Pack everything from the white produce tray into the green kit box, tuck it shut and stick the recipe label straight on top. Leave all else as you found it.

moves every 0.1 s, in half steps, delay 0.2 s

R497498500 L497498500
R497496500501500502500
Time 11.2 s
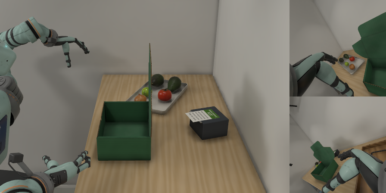C525 R445634445483517597599502517081t513490603i518589604m503590605e390671354 L432619585541591503442529424080t513510603i518411604m503411605e346619605

R496490498506500505500
R493482498514498515500e496494495
R491474494523496525500e490488490
R488464491532496533500e487488490
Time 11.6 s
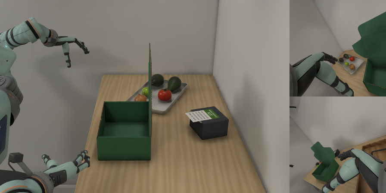C525 R445633445482513598598505517081t513490603i518589604m503590605e390671354 L432619585541591503442529424080t513510603i518411604m503411605e346619605

R489452486541496545500e484486489
R492442479549494556500e483482488
R497436472558492564500e479478486
R504430462565492574500e478476484
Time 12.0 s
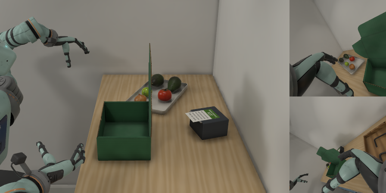C525 R443623442480481596593529525081t513490603i518589604m503590605e387668352 L432619585541591503442529424080t513510603i518411604m503411605e346619605

R514426452571490582500e476474485
R524428442578488589500e476472485
R534436435583488595500e475468486
R542446429587486600500e475466486
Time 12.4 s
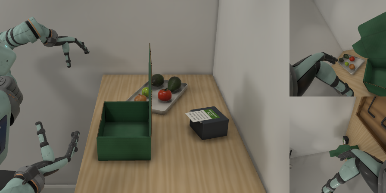C525 R446607432501431572563556553081t513490603i518589604m503590605e382662348 L432619585541591503442529424080t513510603i518411604m503411605e346619605

R550460426591486602500e476462488
R552478426595486604500
R553494431599486603500
R548512437600488600500
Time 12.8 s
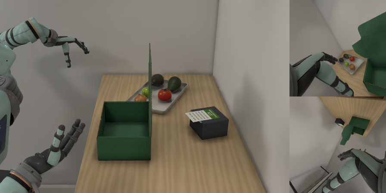C525 R459596415558422522515537592081t513490603i518589604m503590605e377653345 L432619585541591503442529424080t513510603i518411604m503411605e346618605

R541526447597492597500
R531534457594494592500e485456496
R520542470590498588500e488462497
R510546480584502582500e493460500
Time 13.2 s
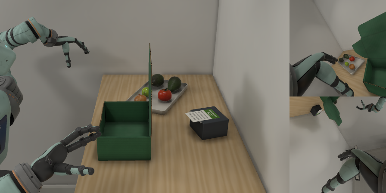C525 R470602401598483490504467594081t513490603i518589604m503590605e372644343 L432619585541591503442529424080t513510603i518411604m503411605e346618605

R502542489578504574500
R495538496570506568500
R490534503561508559500
R485530506551508552500
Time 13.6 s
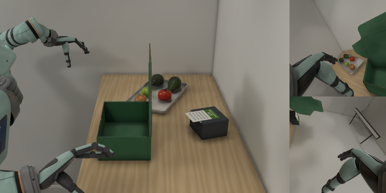C525 R472615397589546498538429560081t513490603i518589604m503590605e370635342 L432619585541591503442529424080t513510603i518411604m503411605e346619605

R486524508541508542500
R488516507531506532500
R491508504519504523500
R492502503510502513500
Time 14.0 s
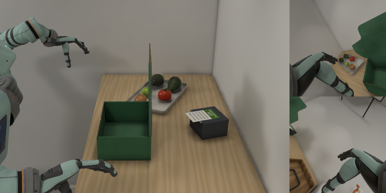C525 R469622399567573516567432530081t513490603i518589604m503590605e368629343 L432619585541591503442529424080t513510603i518411604m503411605e346619605

R496500501
hold
hold
hold
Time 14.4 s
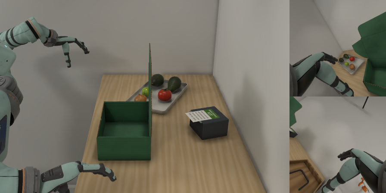C525 R468624399561577520573436525081t513490603i518589604m503590605e368627343 L432619585541591503442529424080t513510603i518411604m503411605e346619605

hold
hold
R496494501
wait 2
R498496501
R499498506
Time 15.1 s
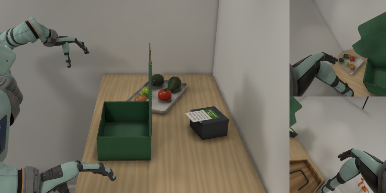C525 R468623399561577520573436525081t513490603i518589604m503590605e368627343 L432619585541591503442529424080t513510603i518411604m503411605e346619605

R503502510
R508508521502500499500
R510510527
R508506524
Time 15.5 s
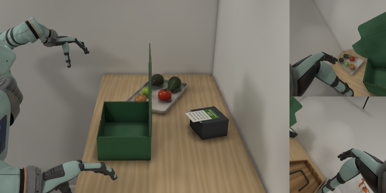C525 R469624401561577520573436525081t513490603i518589604m503590605e368626343 L432619585541591503442529424080t513510603i518411604m503411605e346619605

R505504516
hold
L497496500
hold
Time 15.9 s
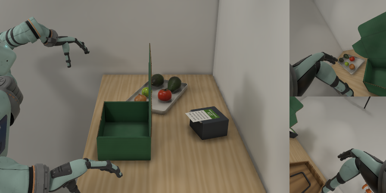C525 R471626406561576520572436524081t513490603i518589604m503590605e370618345 L432619585541591503442529424080t513510603i518411604m503411605e346619605

hold
hold
B500506501
B499516503
B497527506
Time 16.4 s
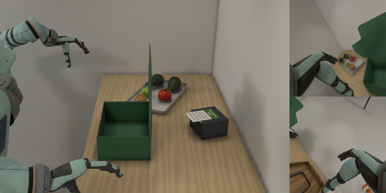C525 R471626406561576521572435524081t513490603i518589604m503590605e370617345 L432618585541591503442529424080t513510603i518411604m503411605e346618605

B496538508
B496547509
B496554511
B495559512
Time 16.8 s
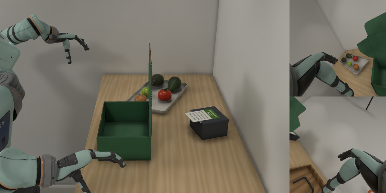C525 R472626418561576522572435525081t513490603i518589604m503590605e373617357 L431618596541591504443529423080t513510603i518411604m503411605e344619616

B494563513
B494565513
B495564513
B495561513
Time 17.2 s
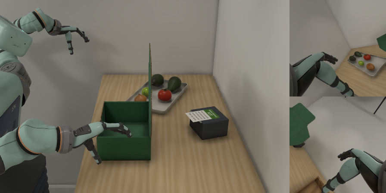C525 R475626448560576524571435528081t513490603i518589604m503590605e377617383 L427618625541591506446529421080t513510603i518411604m503411605e340618641

B495556512
B496550510
B497541508
B497531506
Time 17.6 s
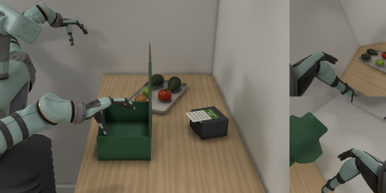C525 R477626481559576526570436531081t513490603i518589604m503590605e382617411 L422619656540591507449528419080t513510603i518411604m503411605e334618668

B498521505
B499510502
hold
hold
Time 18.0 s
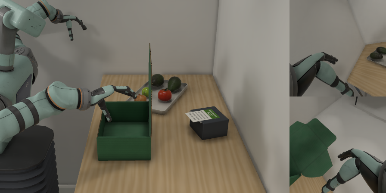C525 R477626499558576527569436532081t513490603i518589604m503590605e384618426 L418619672540591507451528418080t513510603i518411604m503411605e331618682

hold
hold
hold
hold
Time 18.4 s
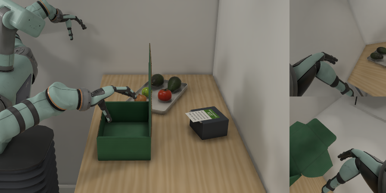C525 R477626498558576528569435532081t513490603i518589604m503590605e384617427 L419618671540591508451529418080t513510603i518411604m503411605e330618683

hold
hold
hold
L500498503
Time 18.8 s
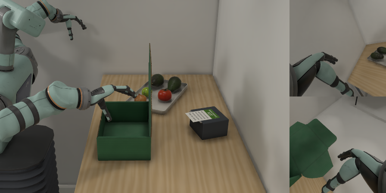C525 R477626498558576527569435532081t513490603i518589604m503590605e384617427 L418619672540591508451529418080t513510603i518411604m503411605e330618682

L502502509496504501500
L505506514493508500500
L510510517493510500500e512534513
L517514522491514502500e520542517
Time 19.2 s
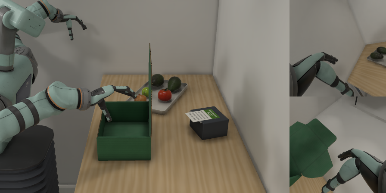C525 R477626498558576527569435532081t513490603i518589604m503590605e383617427 L419619673540591506450527418080t513510603i518411604m503411605e331619683

L523518528488520501500e522548516
L531526529488524501500e529556519
L540532530488526501500e540560520
L551538529490530500500e550564520
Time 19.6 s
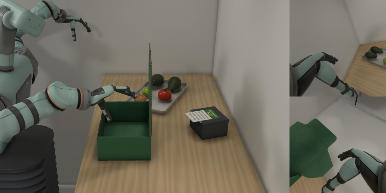C525 R477626498558576527569435532081t513490603i518589604m503590605e384617427 L423623677539592494440521423080t513510603i518411604m503411605e334629686

L562544523492536499500e559566519
L573548518493540498500e568564514
L586552511498542497500e580562513
L597554500504544495500e589556509
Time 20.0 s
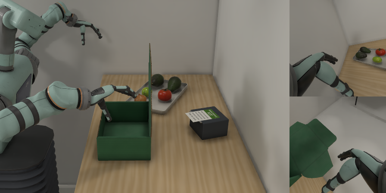C525 R477626498558576527569435532081t513490603i518589604m503590605e384617427 L435632683535591478423514438080t513510603i518411604m503411605e345642690

L606554486508546494500e598548504
L614552475514546492500e604538500
L617548466520546490500e605528494
L618542457524546489500e606516488
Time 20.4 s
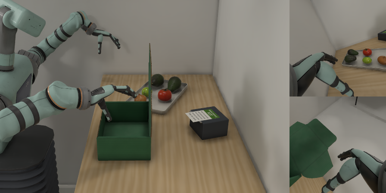C525 R477626498559576527569435532081t513490603i518589604m503590605e383617427 L456644683527591468407516467080t513510603i518411604m503410605e364654692

L614534453529546489500
L609526449532544486500e600496480
L600518450536540485500e592486479
L592512456541536485500e583478478
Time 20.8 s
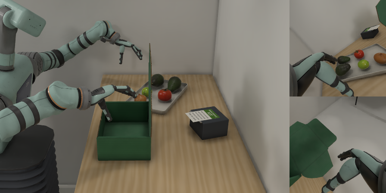C525 R477626498559576527569435532081t513490603i518589604m503590605e383617427 L482655675522594475403524506080t513510603i518411604m503410605e387657691

L585504464541532485500e575470477
L574494472541528485500e565466477
L563488481542526486500e556464478
L553486488540522487500e547464480
